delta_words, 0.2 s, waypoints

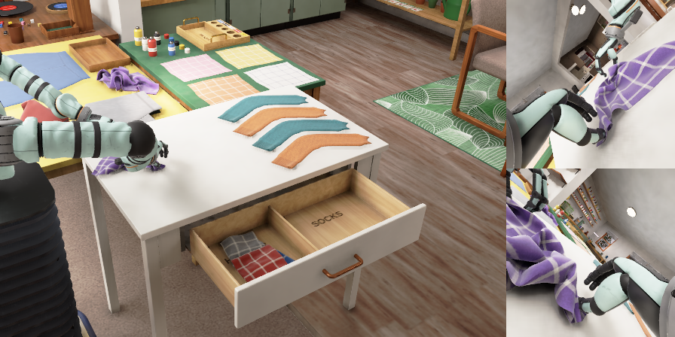R -289 982 1540, 16 88 44, 28 -47 84, 25, tips 13 20 104, 18 58 106, 3 57 105. L -470 982 1664, 44 89 -5, -89 45 10, 23, tips 13 -21 105, 17 -57 105, 3 -57 105. Base. Camera 1853, 1 55 84, 100 -2 0

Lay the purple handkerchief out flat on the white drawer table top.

R left 10 down 4 near 18 tipaway 1 cw 1 open 11t500488501i500501500m500500500 L left 4 down 3 near 11 tipaway 0 open 9t502508501i500500500m500499500 B500501500
